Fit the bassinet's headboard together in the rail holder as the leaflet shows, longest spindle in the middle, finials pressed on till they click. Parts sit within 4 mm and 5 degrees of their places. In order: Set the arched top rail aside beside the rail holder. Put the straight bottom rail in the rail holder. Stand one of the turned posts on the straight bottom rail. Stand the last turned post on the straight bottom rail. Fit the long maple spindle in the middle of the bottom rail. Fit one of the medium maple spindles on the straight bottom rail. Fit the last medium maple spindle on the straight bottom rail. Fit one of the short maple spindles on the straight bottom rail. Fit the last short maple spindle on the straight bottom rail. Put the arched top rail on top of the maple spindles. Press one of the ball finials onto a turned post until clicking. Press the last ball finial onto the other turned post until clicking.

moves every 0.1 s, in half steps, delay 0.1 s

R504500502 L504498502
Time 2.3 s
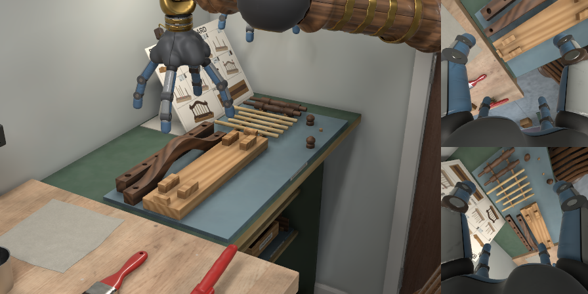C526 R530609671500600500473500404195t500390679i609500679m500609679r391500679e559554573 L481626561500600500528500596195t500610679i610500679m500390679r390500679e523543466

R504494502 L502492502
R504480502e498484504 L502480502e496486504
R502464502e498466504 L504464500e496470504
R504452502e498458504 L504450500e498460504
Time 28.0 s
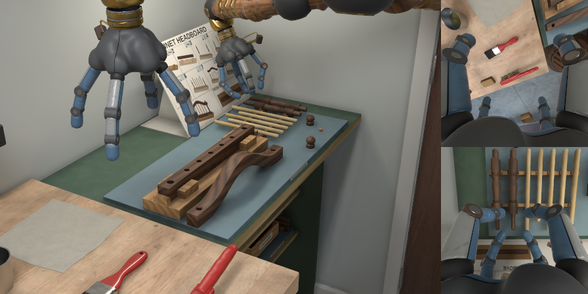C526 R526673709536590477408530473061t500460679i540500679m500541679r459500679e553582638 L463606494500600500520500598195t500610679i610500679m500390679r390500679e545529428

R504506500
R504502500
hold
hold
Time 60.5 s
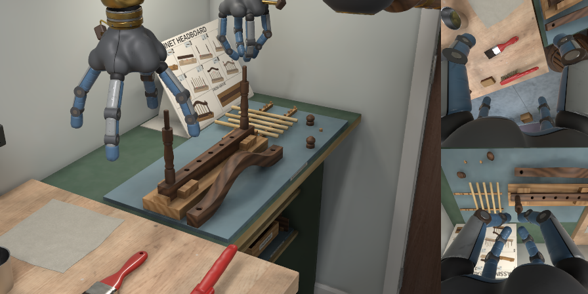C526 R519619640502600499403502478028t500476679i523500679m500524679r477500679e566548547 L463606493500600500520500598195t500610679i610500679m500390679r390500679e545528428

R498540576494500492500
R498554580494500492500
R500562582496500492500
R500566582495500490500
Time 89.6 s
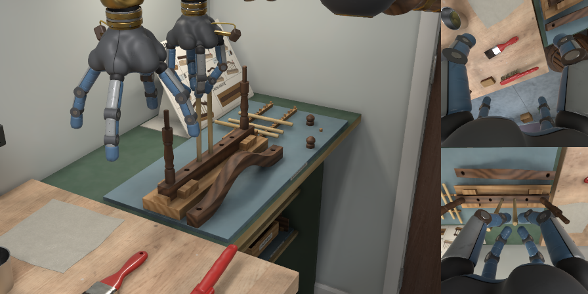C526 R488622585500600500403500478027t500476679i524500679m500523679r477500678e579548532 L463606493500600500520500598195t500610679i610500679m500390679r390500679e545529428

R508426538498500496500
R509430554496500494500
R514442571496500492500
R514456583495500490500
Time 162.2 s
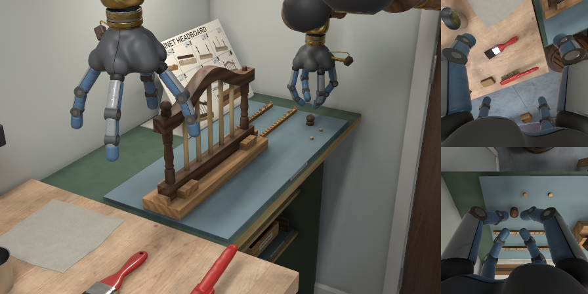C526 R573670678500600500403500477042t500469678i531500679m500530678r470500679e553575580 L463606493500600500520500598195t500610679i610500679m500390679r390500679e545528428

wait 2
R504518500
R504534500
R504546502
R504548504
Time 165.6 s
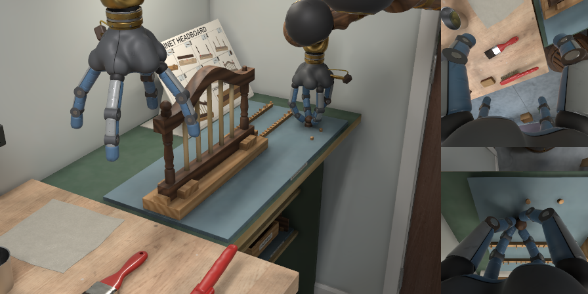C526 R573684678500600500403500477017t500491679i528499678m499528679r490502680e554583580 L463606493500600500520500598195t500610679i610500679m500390679r390500679e545528428

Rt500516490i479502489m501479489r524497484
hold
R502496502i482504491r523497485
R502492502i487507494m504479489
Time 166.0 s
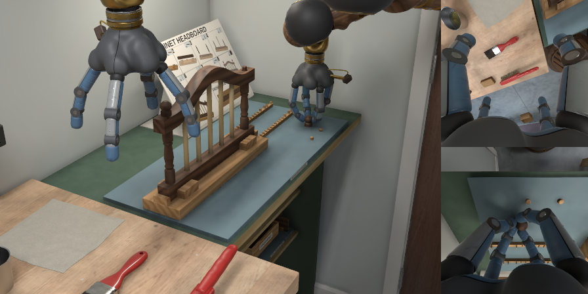C526 R573684678500600500403500477008t500495677i519494674m495523677r493506678e554583580 L463606493500600500520500598195t500610679i610500679m500390679r390500679e545528428

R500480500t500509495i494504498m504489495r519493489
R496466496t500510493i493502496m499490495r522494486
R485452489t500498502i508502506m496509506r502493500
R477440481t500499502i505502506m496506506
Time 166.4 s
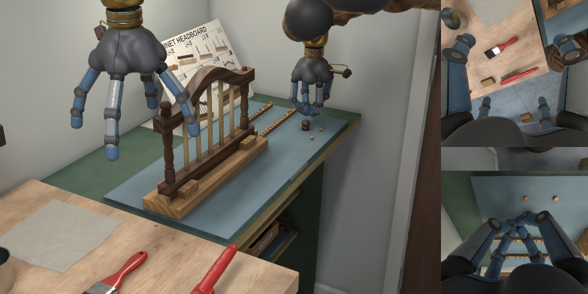C526 R572678677500600500403500477000t500495677i515498673m504515673r492506679e554580580 L463606494500600500520500598195t500610679i610500679m500390679r390500679e545528428

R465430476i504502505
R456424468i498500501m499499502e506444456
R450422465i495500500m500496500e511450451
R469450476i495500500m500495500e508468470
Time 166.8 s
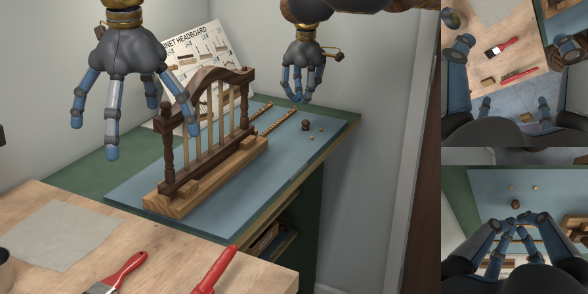C526 R563662670500600500403500477009t500492680i519500679m500520679r490504681e554568572 L463606493500600500520500598195t500610679i610500679m500390679r390500679e545528428

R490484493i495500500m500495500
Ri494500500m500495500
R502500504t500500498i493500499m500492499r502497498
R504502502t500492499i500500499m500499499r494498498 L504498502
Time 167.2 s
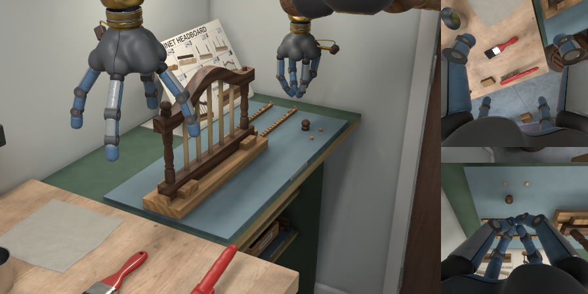C526 R560658668500600500403500477005t500491680i515500680m500516680r490503681e555564567 L463606494500600500520500598195t500610679i610500679m500390679r390500679e545528428

R506504500t500490498i507500499m500505499r488498499
R510510499t500484499i513500499m499512499r483499500
R516520499t500484500i516500500m500516500r483499500
R520530501r489499499
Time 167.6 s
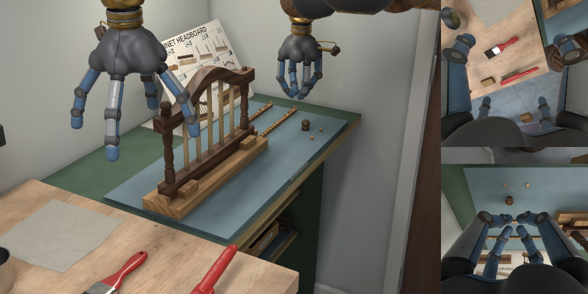C526 R561660668500600500403500477024t500477679i522500679m500521678r477501679e555565567 L463607493500600500520500598195t500610679i610500679m500390679r390500679e545528428

R524536501
R524536501r498500500
R520530501m500501500
R514520499
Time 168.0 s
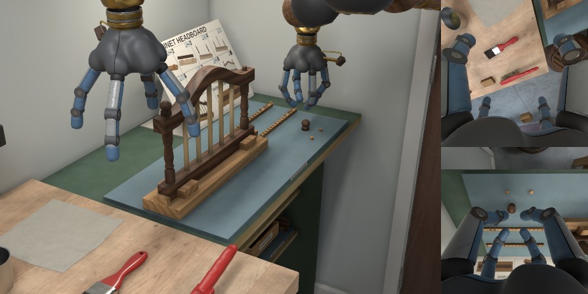C526 R566667668500600500403500477042t500469679i531500679m500531679r469500678e556569568 L463607493500600500520500598195t500610679i610500679m500390679r390500679e545528428

R510512499
R506506500
hold
hold
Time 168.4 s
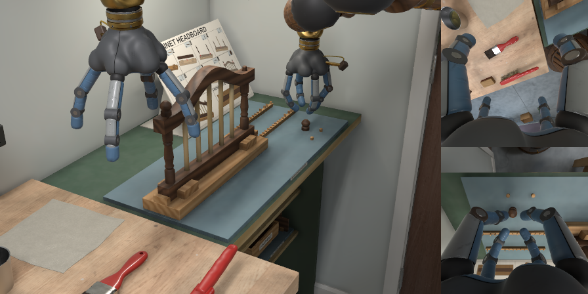C526 R567670667500600500403500477042t500469679i531500679m500531679r469500679e556571569 L463607493500600500520500598195t500610679i610500679m500390679r390500679e545528428

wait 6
R506516504
R508534506
R508544508
R506548506e506536506
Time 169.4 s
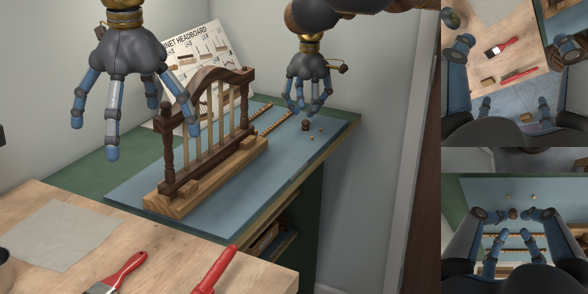C526 R568674668500600500403500477042t500469679i531500679m500531679r469500679e556573569 L463607493500600500520500598195t500610679i610500679m500390679r390500679e545528428

R504544502
R504532502
R504516500
hold
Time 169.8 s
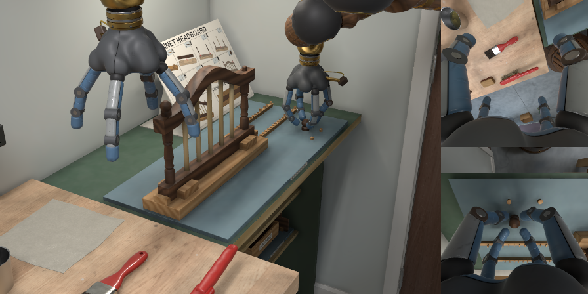C526 R568683668500600500403500477042t500469679i531500679m500531679r469500679e557580571 L463607493500600500520500598195t500610679i610500679m500390679r390500679e545528428

R502500502
hold
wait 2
Rt500505500i495500500m500495500r505500500
hold
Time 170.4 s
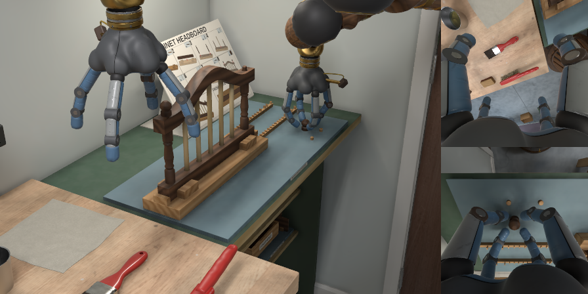C526 R568684668500600500403500477042t500469679i531500679m500531679r469500679e557580571 L463607493500600500520500598195t500610679i610500679m500390679r390500679e545528428

Rt500505500i495500500m500495500r505500500
Rt500505500i495500500m500495500r505500500
Rt500505500i495500500m500495500r505500500
Rt500505500i495500500m500495500r505500500
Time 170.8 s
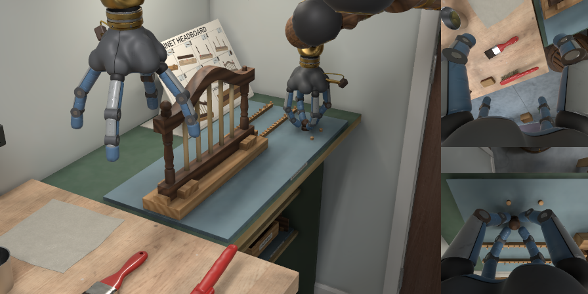C526 R568683668500600500403500477031t500475679i525500679m500526679r474500679e557580571 L463607493500600500520500598195t500610679i610500679m500390679r390500679e545528428

Rt500505500i494500500m500495500r505500500
Rt500503500i494500500m500497500r506500500
Rt500502499i498500499m500497499r503500499
Rt500509495i488500493m500487493r513500493
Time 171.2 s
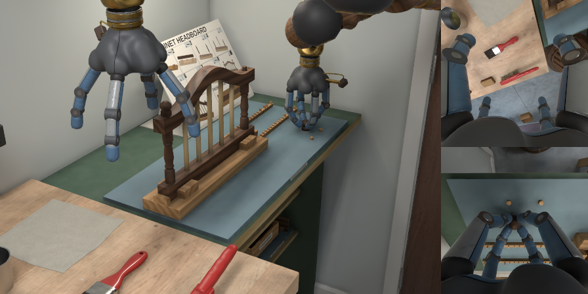C526 R568683668500600500403500477023t500480680i521500680m500522680r478500680e557580571 L463607493500600500520500598195t500610679i610500679m500390679r390500679e545528428

Rt500516490i477500485m500476485r523500485
Rt500521488i471500481m500470481r529500481
R502496502t500520488m500471482
R502492502
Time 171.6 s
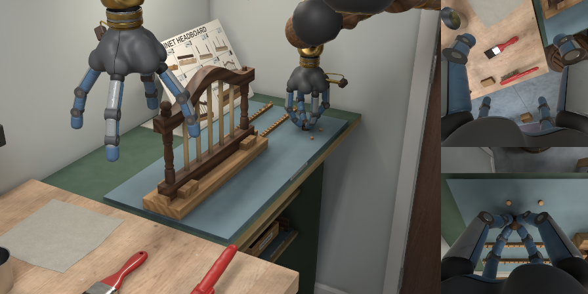C526 R568684668500600500403500477020t500481678i519500679m500520679r480500679e557580571 L463607493500600500520500598195t500610679i610500679m500390679r390500679e545528428

R500482500
R498468498t500519489
R490452493
R481438487
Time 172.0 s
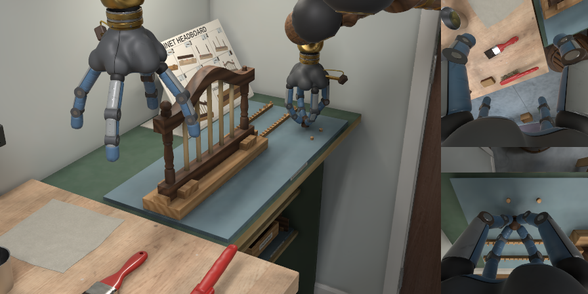C526 R568679668500600500403500477019t500481678i519500678m500520679r480500679e557577570 L463607493500600500520500598195t500610679i610500679m500390679r390500679e545528428

R473428483e503454472
R465422480e504448470
R461418476e506442470
R457416474e510444465
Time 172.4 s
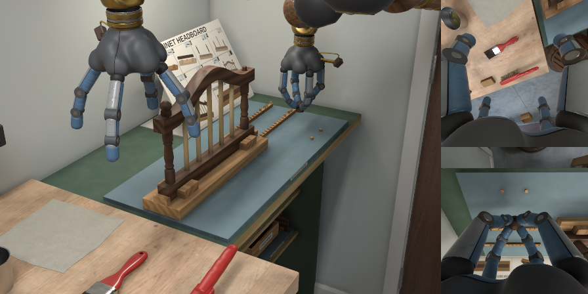C526 R562664664500600500403500477019t500481678i519500678m500520679r480500679e557567564 L463607493500600500520500598195t500610679i610500679m500390679r390500679e545528428

R454416472
R456416472
R454418472
R452418472
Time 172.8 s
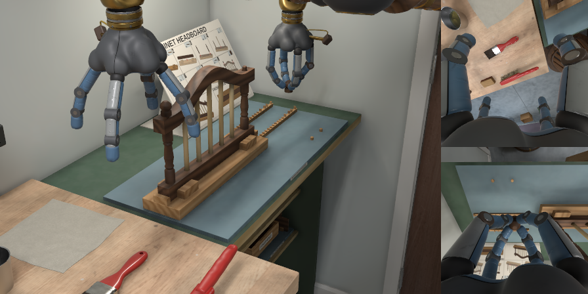C526 R552646658500600500403500477019t500481678i519500678m500520679r480500679e560553557 L463607493500600500520500598195t500610679i610500679m500390679r390500679e545528428

R450422471
R446426469
R440434465
R434442459
